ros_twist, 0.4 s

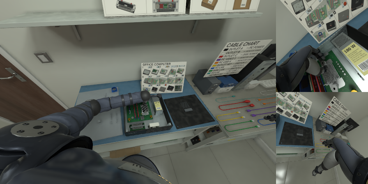R 408 -411 374, 0 0 -100, 100 0 0, 96, tips 15 -12 123, 21 106 124, 4 106 125, -13 107 122, -28 104 102. L 550 139 66, -9 -5 -99, -89 -43 11, 22, tips 16 -28 124, 24 -65 125, 6 -64 125, -10 -41 60, -22 -41 55. Base. Camera 120 26 728, 60 24 -76, 37 -93 0

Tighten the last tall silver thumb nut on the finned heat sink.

right_twist: {linear: {x: 0.000, y: 0.000, z: 0.000}, angular: {x: 0.00, y: 0.00, z: 0.00}}
right_gripper: {position: 0.096}
right_thumb: {thumb_x: 0.000, thumb_y: 0.000, thumb_z: 0.000}
right_index: {index_x: 0.000, index_y: 0.000, index_z: 0.000}
right_middle: {middle_x: 0.000, middle_y: 0.000, middle_z: 0.000}
right_ring: {ring_x: 0.000, ring_y: 0.000, ring_z: 0.000}
right_little: {little_x: 0.000, little_y: 0.000, little_z: 0.000}
left_twist: {linear: {x: 0.000, y: -0.001, z: -0.002}, angular: {x: 0.01, y: 0.00, z: 0.05}}
left_gripper: {position: 0.023}
left_thumb: {thumb_x: 0.000, thumb_y: 0.000, thumb_z: 0.000}
left_index: {index_x: 0.000, index_y: 0.000, index_z: 0.000}
left_middle: {middle_x: 0.000, middle_y: -0.006, middle_z: -0.001}
left_ring: {ring_x: 0.000, ring_y: 0.003, ring_z: 0.005}
left_little: {little_x: 0.002, little_y: 0.003, little_z: 0.002}
cmd_vel: {linear: {x: 0.000, y: 0.000}, angular: {z: 0.000}}
